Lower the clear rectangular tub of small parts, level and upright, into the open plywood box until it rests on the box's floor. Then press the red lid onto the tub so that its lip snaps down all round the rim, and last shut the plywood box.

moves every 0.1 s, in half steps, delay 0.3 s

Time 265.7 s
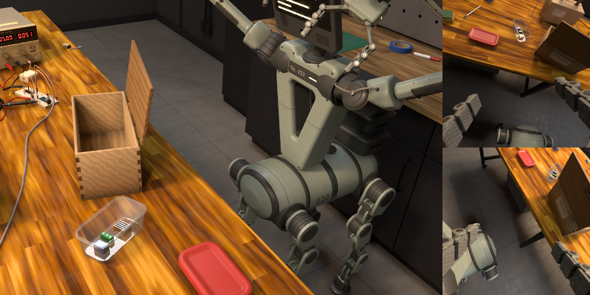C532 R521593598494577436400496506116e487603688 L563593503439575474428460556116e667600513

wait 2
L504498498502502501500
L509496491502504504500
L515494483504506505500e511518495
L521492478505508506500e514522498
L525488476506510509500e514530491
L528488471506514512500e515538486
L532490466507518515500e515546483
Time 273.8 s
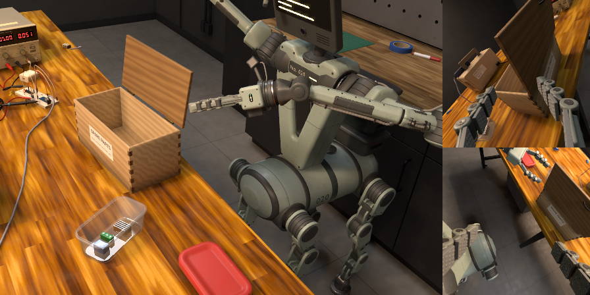C532 R521593598493577436400496506116e487603688 L494631507407532515527533590077e634624479

L465476453512464497500
L464478451511464495500
L464480451512464494500
L465480453514464495500e448454521
L465478453511464495500
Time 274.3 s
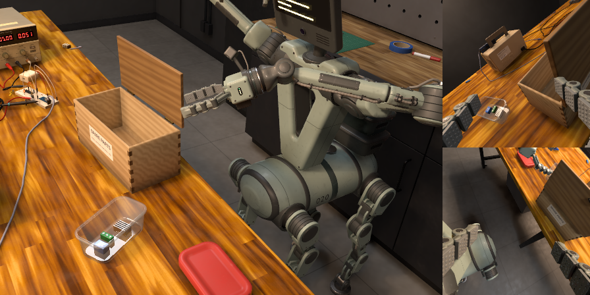C532 R521593598493577436400496506116e487603688 L484625493408537488496522598116e624611482

L465478453511464495500
L467480454512464494500
L465480453511464495500
L465480453511464495500
L467480454511466495500e430472535
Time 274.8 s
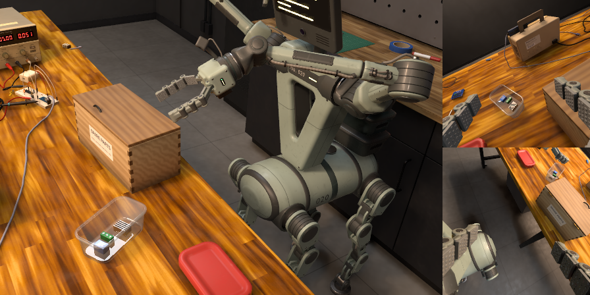C532 R521593598493577436400496506116e487603688 L474619480419545463464511593116e609600488

L467480454511466495500e426476538
L467480454511466495500e419486540
L465480453511464495500
L465484453511464495500
L464490454511466495500
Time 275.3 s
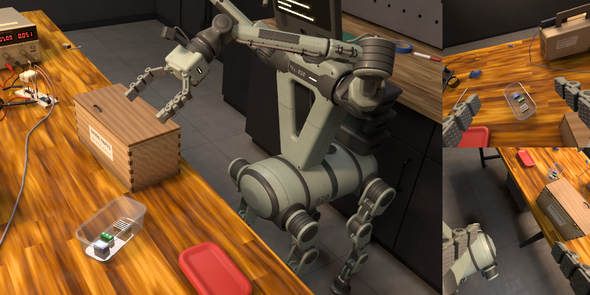C532 R521593598493577436400496506116e487603688 L464613466437554444435504576116e589592497

L466522455511470495500
L469558458508476496500
L477588466503484500500
L484602478
L489606485
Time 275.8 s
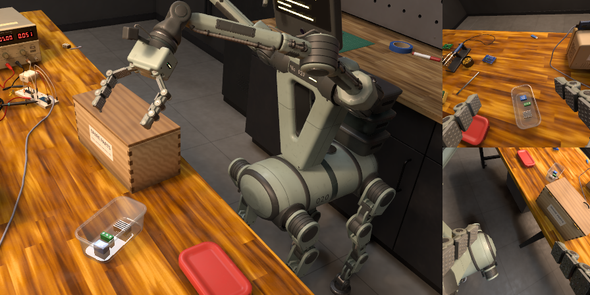C532 R521593598493577436400496506116e487603688 L455614454460564434415500552116e562596510

L491608486
L491604489e500540470
L491594489
L493572493
L496548495
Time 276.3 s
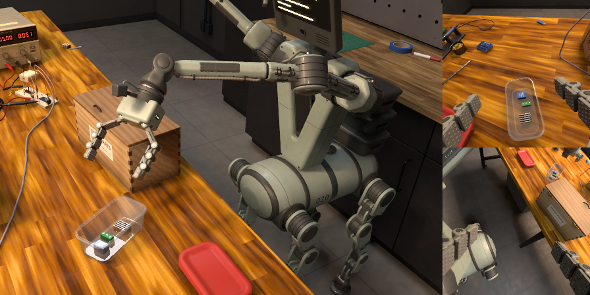C532 R520593598493577436400496506116e487603688 L451642448463564432412500548116e557607506

L498522499
L500506500501500498500
hold
hold
L497492508500508500460
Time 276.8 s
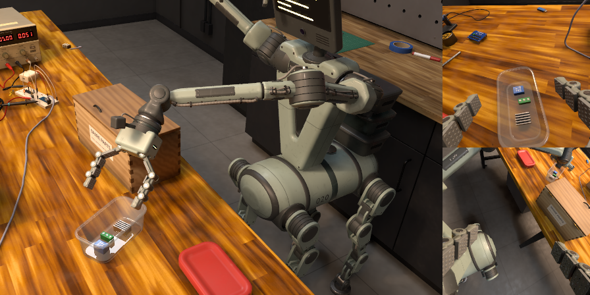C532 R520593598494577436400496506116e487603688 L449657447463564433412500548116e556614502

L494484518499514502460
L490474530499522502460
L486468539499530502500
L485464544499534502460
L487462545499536502460
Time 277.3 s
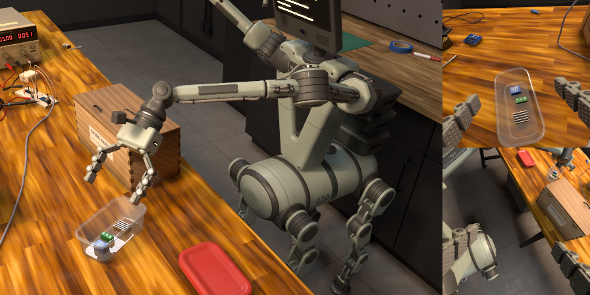C532 R521593598494577436400496506116e487603688 L448654450458564435416500555115e558613501

L484462545499536502460
L484466545499536502460
L486468547499536504463
L485470548499536504500
L485474548499536502500
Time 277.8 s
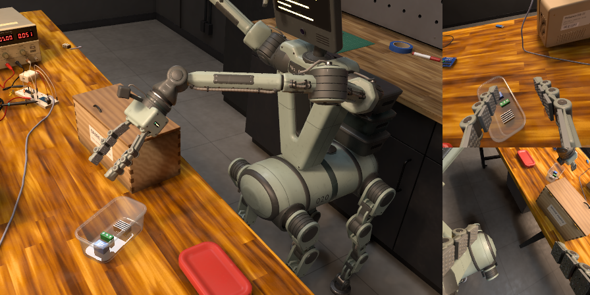C532 R521593598494577436400496506116e487603688 L444644462438562452439500579053e566609496

L486480549500536500500
L486486549500536503500
L486490549500536503500
L485492551500536503500
L484496553499536504500
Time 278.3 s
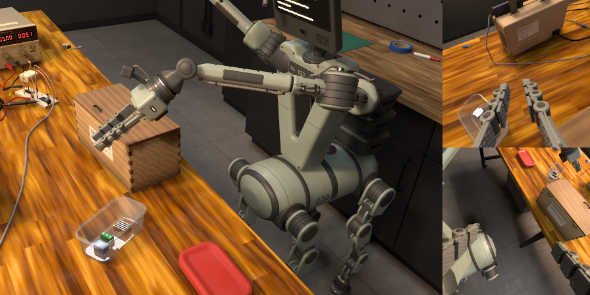C532 R520593598494577436400496506116e487603688 L440637476424560476470500595024e571610492

L487498552499536504500
L487500552499536502500
L488500553500536503500
L487500555499536504500
L487500552499536504500
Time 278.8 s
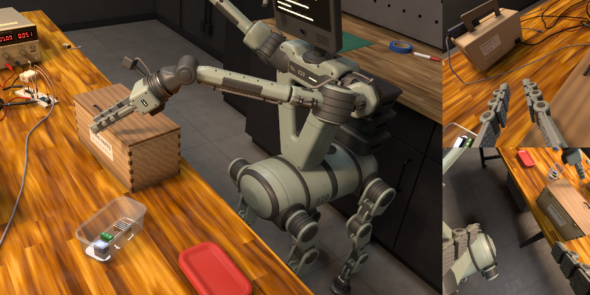C532 R521593598493577436400496506116e487603688 L436635490418557503504500600024e570617490

L486500554498536503500
L487500555496534505500
L488500553498534506500
L488500553499536504500
L487502552498536503500
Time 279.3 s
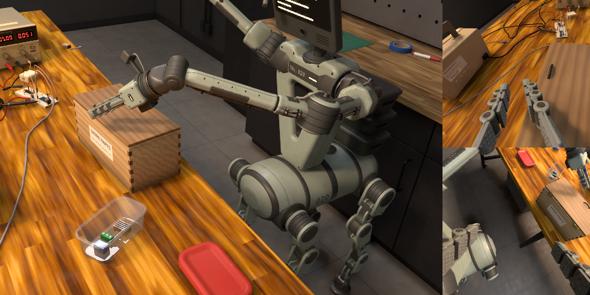C532 R520593598493577436400496506116e487603688 L433635506422555531538502593024e563625492

L488502551496534505500
L490500547496530505500
L491498536498522503500
L494500523499514502500
L499500512500508500500
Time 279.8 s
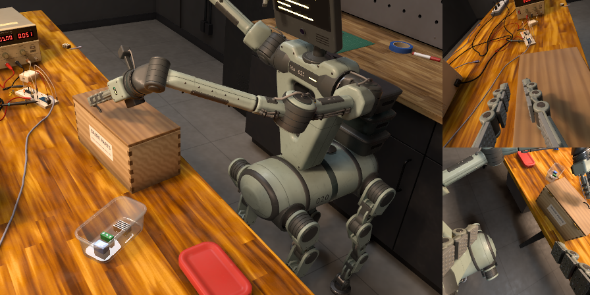C532 R520593598493577436400496506116e487603688 L430635520434553554566506575024e551629500

L500500503
hold
hold
L498510503
L494522505500498500500
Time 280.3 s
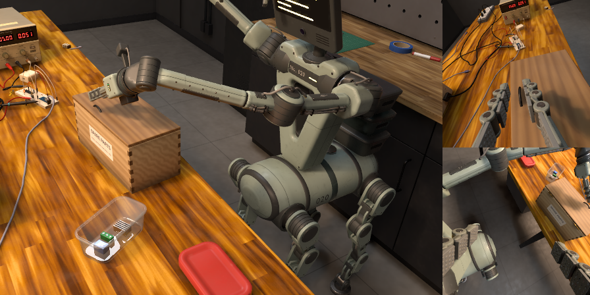C532 R521593598493577436400496506116e487603688 L429635524439553560573507568024e544629508

L493530507
L494528505
L495520504
L499516502
hold
L500502500
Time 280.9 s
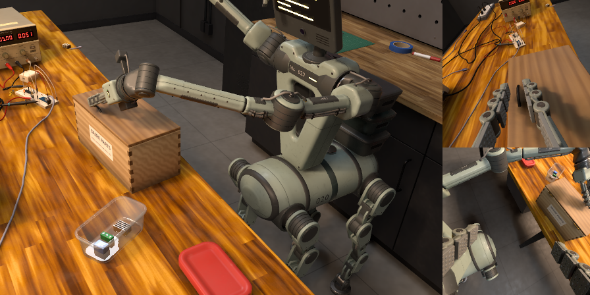C532 R520593598494577436400496506116e487603688 L427640526439553559572507569024e545632506

hold
hold
L500500500500500500476
hold
hold
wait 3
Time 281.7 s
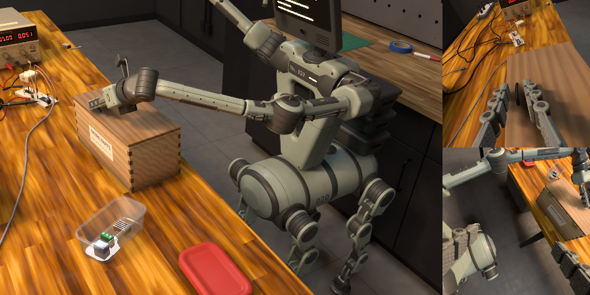C532 R521593598494577436400496506116e487603688 L427643526439553559572507569024e545633506

hold
hold
hold
hold
L502492501496498505500
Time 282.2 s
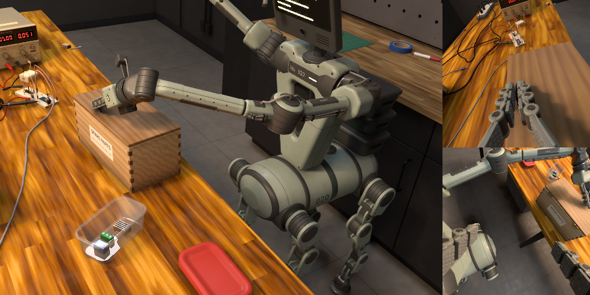C532 R520593598494577436400496506116e487603688 L427643526439553559573507568005e545633506

L503484502493498510500
L505476504489500515500
L506472505487500518500e530488472
L508470506485500521500
L510470507482500521500
L513468509482500521500
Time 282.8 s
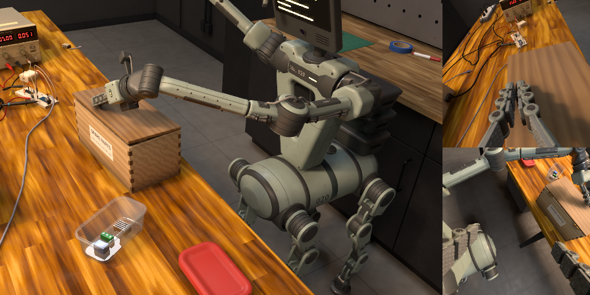C532 R520593598494577436400496506116e487603688 L427640527435552556572516568005e548633502

L515470511484500523500
L515472511484500523500
L516472512482500521500
L518472513482500521500
L519474514482500521500
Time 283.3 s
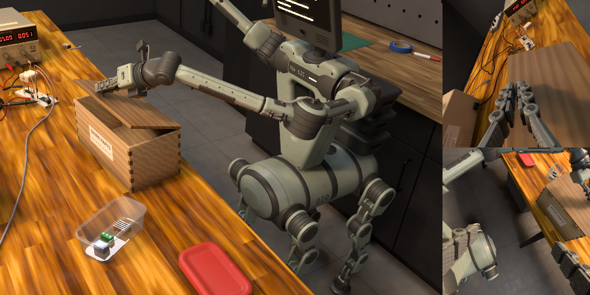C532 R520593598494577436400496506116e487603688 L430632529425545548565542563005e557630494

L519476514484500523500
L521478515484500523500
L523478516482500521500
L523480516482502521500
L523482516482502521500
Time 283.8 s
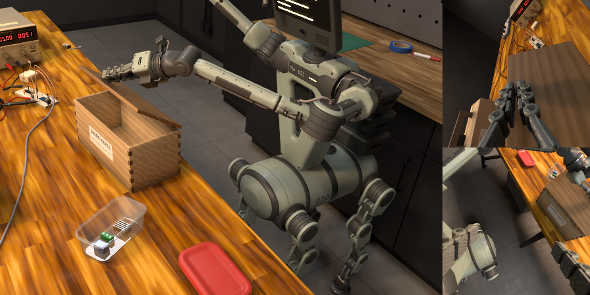C532 R520593598494577436400496506116e487603688 L435625533415536540553566554005e566628489

L524484518482500521500
L524486518482500521500
L526486519482500521500
L525490520482500521500e523490492
L526492522482502521500
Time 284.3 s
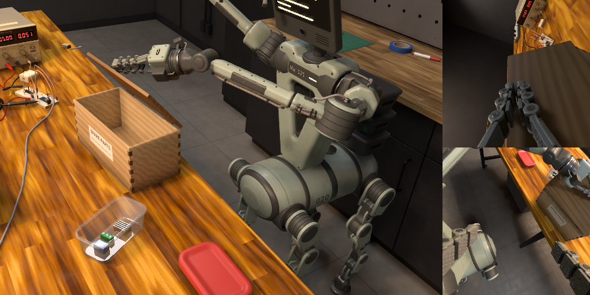C532 R520593598494577436400496506116e487603688 L441620538409523534536584540005e574624485

L528494523482502521500
L526496522482502521500
L525498520482502521500
L526500522484502523500
L527500524482502521500
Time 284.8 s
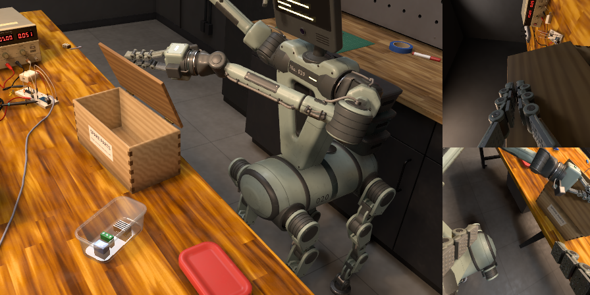C532 R520593598494577436400496506116e487603688 L448617544405509531517596523005e579626482

L524502522482502521500
L521502518483502520500e497558498
Re502500501 L520504517485502517500e494558501
L515504516488500513500e497550500
L514504515491500513500e499542502
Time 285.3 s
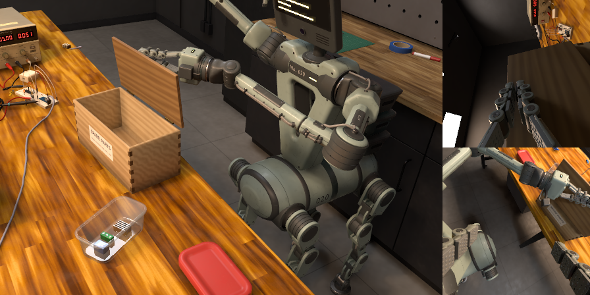C532 R520593598494577436400496506116e487603688 L455617549405494531495600506005e579642480

L512504514491502513500e496536505
L512502511493502510500e500530503
L507500507496502505500e498518503
Le500504500
L500498503499500502500
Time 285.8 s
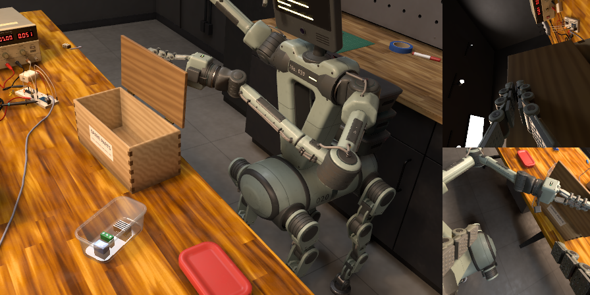C532 R520593598494577436400496506116e488603688 L460618553407484532481598494005e578656480

hold
hold
L499498502500500500540
L500498503499500502540e499514502
L500500503500502503540e496522505
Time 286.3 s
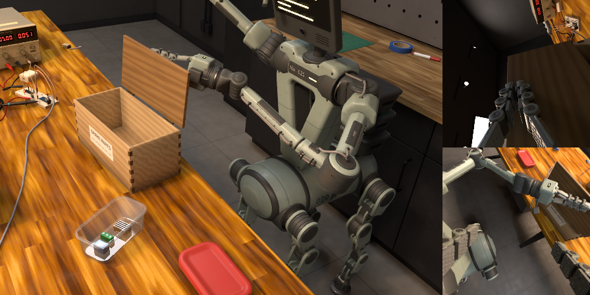C532 R520593598494577436400496506116e488603688 L461619554407483533479598492005e578658481

L500500503500502503540e498520503
L502500501499500502540e498518503
L503502500499500502540e500516503
L513504502500500500540e502522504
L529504501500500500540e512526501
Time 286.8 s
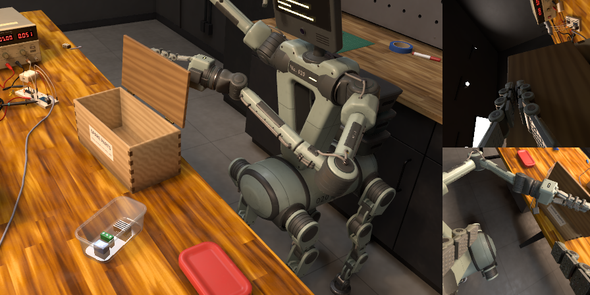C532 R520593598494577436400496506116e487603688 L461619554407482533479597492006e577660481

L554508497501500498540
L572506486505500496540
L573498457513500489540
L563494427519500481528
L555488411524500478500
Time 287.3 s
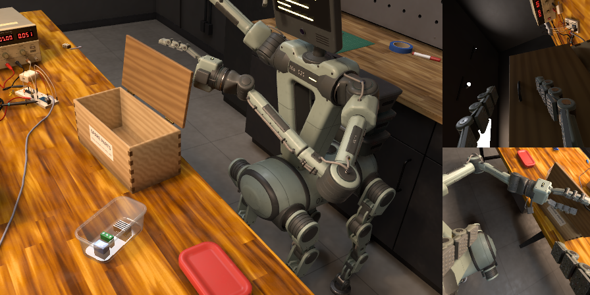C532 R520593598494577436400496506116e488603688 L468620554407482533478597492074e581666481

L550486408525500476500
L545486411524500478500e615428492
L542486415522500479500e598442502
L542488415522500479500e583464511
L541490413524498478500
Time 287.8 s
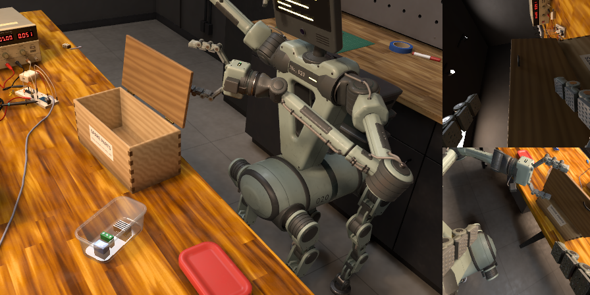C532 R521593598494577436400496505116e488603688 L485618535405492531495599510116e610655474

L532494412525496479500
L515502412529494481500
L490516411530490482500
L464528417531484485500
L448538422529478487500
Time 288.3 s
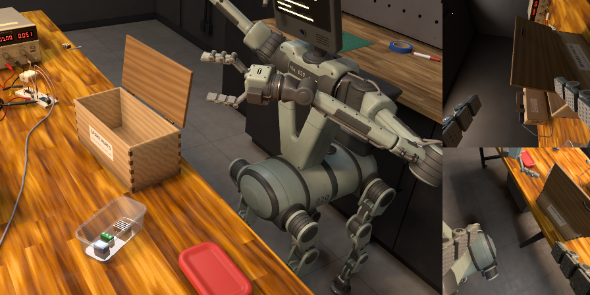C532 R521593598494577436400496506116e488603688 L497615511404505529514594532116e631646476

L442542426528476488500
L438542428527476490500e462494495
L437542427527476490500
L438540428527476490500
L438542428527474490500
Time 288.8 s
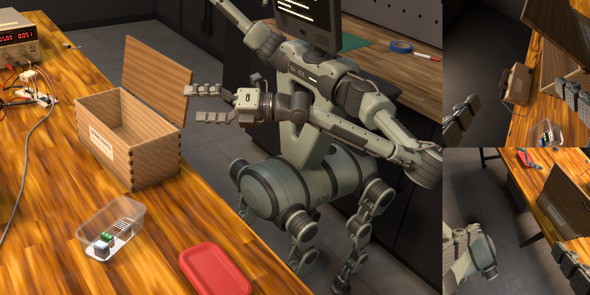C532 R521593598493577436400496506116e488603688 L487623488402512516519578560116e626647475

L438542428530474490500
L438540428529476491500
L442540430527476490500
L447538440526474492500
L457530454523470492500
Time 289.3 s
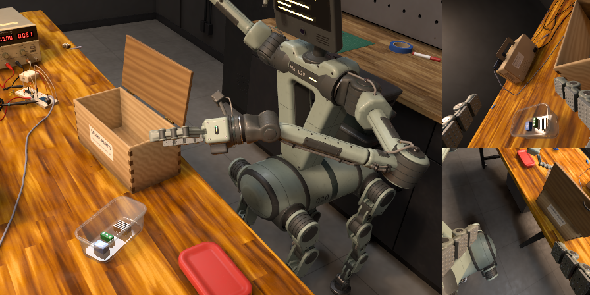C532 R521593598493577436400496506116e488603688 L472633469402519500511559580116e612646473

L467524466522468494500
L476518478521466495500
L485518489518466496500
L491514496515466496500e468490506
L492512497515466496500
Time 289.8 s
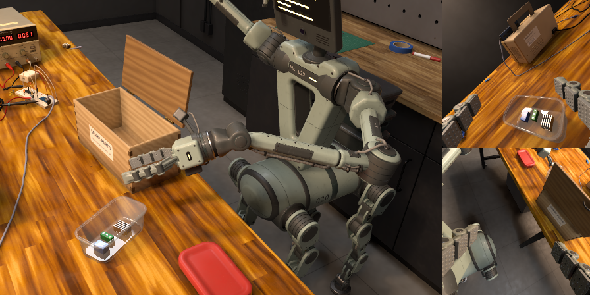C532 R520593598493577436400496506116e488603688 L457644452407530480491534594116e596646475

L494510495515466496500
L492512497518466496500
L492512497518466496500
L492512497516466495500
L494514495515466496500
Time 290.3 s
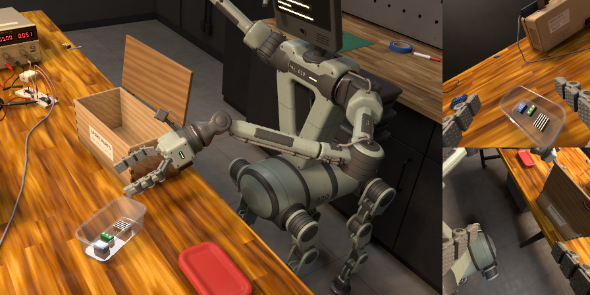C532 R521593598493577436400496506116e487603688 L454648450419539457462520590116e587645477

L495514496517466497500
L495514496518468496500
L494512498516468495500
L492514497515468496500
L492514497515468496500
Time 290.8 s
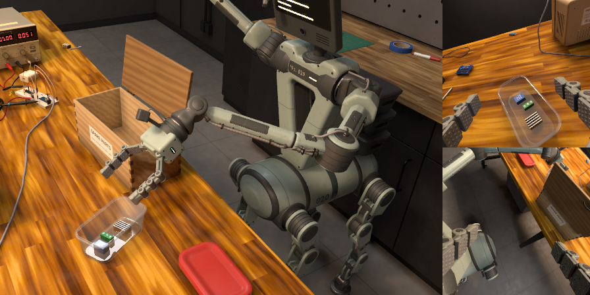C532 R521593598493577436400496506116e487603688 L453651449435549442437509577116e573643482

L494512498514472495500
L497506500510480497500
L500504500506488499500
hold
hold
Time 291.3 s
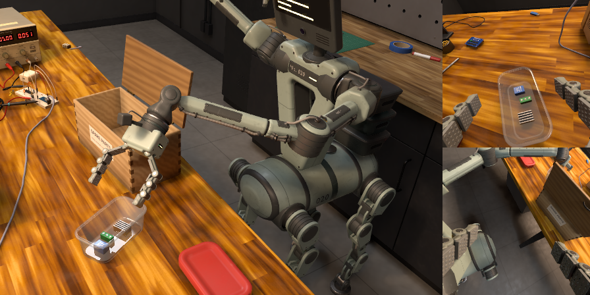C532 R520593598493577436400496506116e488602688 L451655448459562434415501553116e558639492

hold
L496516492500500500494
L492536487
L489550482
L490554480
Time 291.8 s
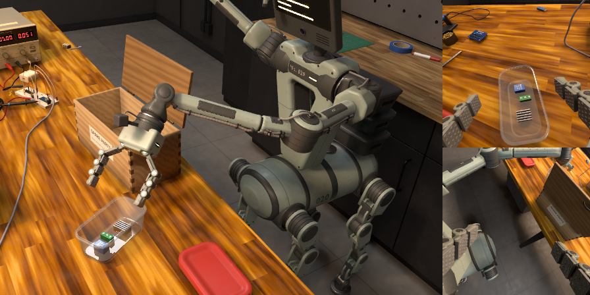C532 R521593598493577436400496506116e487603688 L451656447463564433413500549116e556638494

L491548481
L493536485
L496520495
hold
L500500500
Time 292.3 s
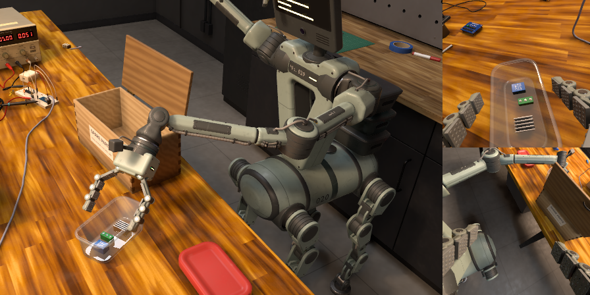C532 R520593598493577436400496506116e487603688 L448669442463565433412500548110e554644495

hold
L500500500500500500473
hold
hold
hold
hold
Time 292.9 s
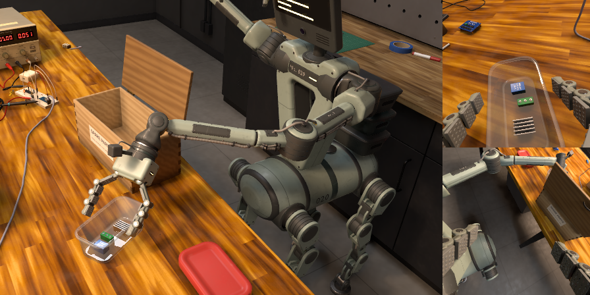C532 R520593598494577436400496506116e487603688 L448671442463564433413500548110e554645495

hold
hold
hold
L500496500
L500480500
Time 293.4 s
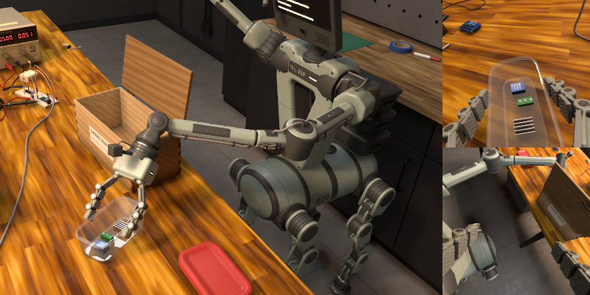C532 R521593598494577436400496506116e487603688 L448671442463564433412500548090e554645495

L499458502500502500490
L497434510500510500500
L498424520500518500500
L497440528500528500500
L495462534500534500500
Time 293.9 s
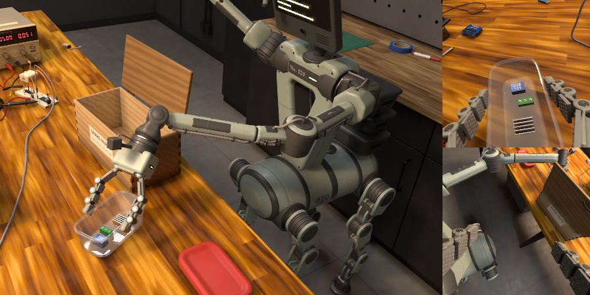C532 R520593598494577436400496506116e487603688 L448665442462564434413500550089e553643495

L494470535500536500500
L495470538500536500500
L495470538502538501500
L495472538502538501500
L495472538500536500500
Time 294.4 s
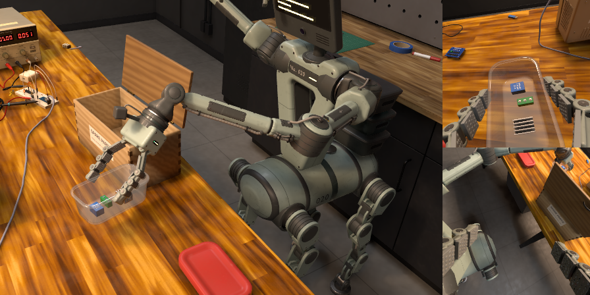C532 R520593598494577436400496506116e487603688 L446651451444564447432500573089e560639490

L495472538500536500500
L495470538500536500500
L495470538500536500500
L496470539500538500500
L496472539500538500500
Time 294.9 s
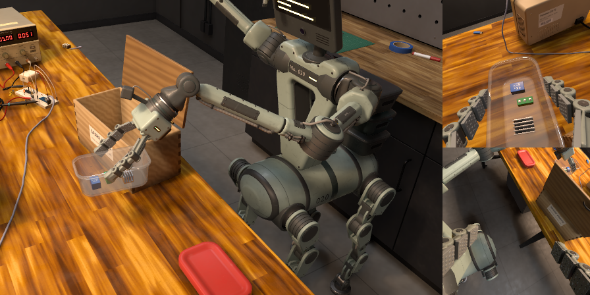C532 R520593598494577436400496506116e487603688 L445643462429564471462500592089e566638487

L498476540500536500500
L497480542500536500500
L498482543500536500500
L500484544500536500500
L500488547500536500500
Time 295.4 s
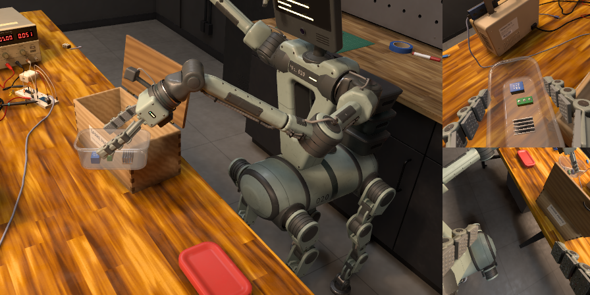C532 R520593598494577436400496506116e487603688 L444636473423564498497500600089e565637487

L502490548500536500500
L502494551500538500500
L504496552500538500500
L506498554500536500500
L504500555500536500500
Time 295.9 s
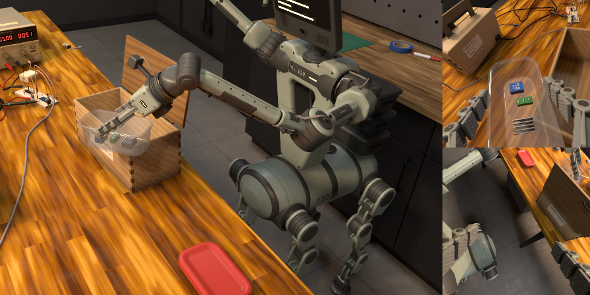C532 R520593598493577436400496506116e487603688 L444632486427564525532500595089e560635491

L500500564500536500500
L496500576498536499500
L490502592498532499500
L483502601500526500500
L478502598500518500500
